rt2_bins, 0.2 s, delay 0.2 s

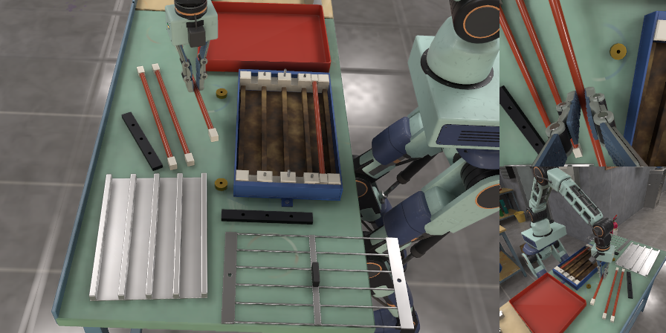R 583 -11 89, -1 1 -100, -95 -32 1, 10. Base. Camera 476 982 941, -2 -66 -75, -100 -2 4

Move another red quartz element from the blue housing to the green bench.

0 129 128 111 128 128 128 255 128 128 128
